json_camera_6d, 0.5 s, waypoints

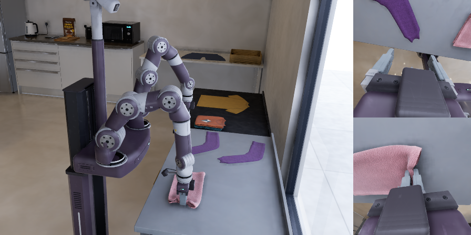R 30 372 1470, -2 88 48, -17 47 -87, 10. L 50 18 1864, -3 93 37, -19 36 -92, 94. Base. Camera 1723, 4 -93 -37
{"right": {"position": [0.030, 0.372, 1.470], "rotation": [0.984, 0.100, -0.144, -0.174, 0.465, -0.868], "gripper": 0.010}, "left": {"position": [0.050, 0.018, 1.864], "rotation": [0.982, 0.100, -0.160, -0.186, 0.356, -0.916], "gripper": 0.094}, "base": [0.000, 0.000, 0.000]}

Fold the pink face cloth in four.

{"right": {"position": [0.039, 0.320, 1.490], "rotation": [0.984, 0.102, -0.143, -0.174, 0.465, -0.868], "gripper": 0.005}, "left": {"position": [0.051, 0.018, 1.864], "rotation": [0.982, 0.100, -0.160, -0.186, 0.356, -0.916], "gripper": 0.094}, "base": [0.000, 0.000, 0.000]}
